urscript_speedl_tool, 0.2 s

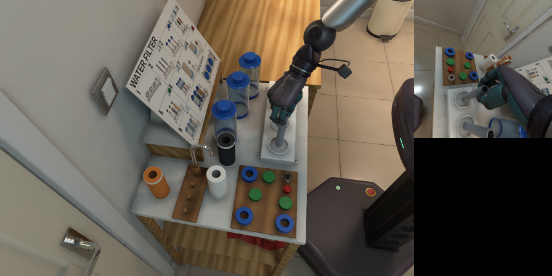R 164 680 527, 0 100 -3, -74 -2 -67, 15, tips 14 31 124, 23 60 125, 6 62 125, -10 42 56, -22 42 51. Base. Camera 868, -8 82 57, 100 9 0

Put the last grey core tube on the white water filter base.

speedl(in_tool([0.002, 0.002, 0.078, 0.00, 0.00, 0.00]), a=5)
rq_move(254)
set_thumb([-0.009, -0.035, 0.025])
set_index([0.006, 0.016, 0.006])
set_middle([0.001, 0.011, 0.008])
set_ring([0.002, 0.007, -0.003])
set_little([0.000, 0.000, 0.000])
set_base([0.000, 0.000, 0.00])
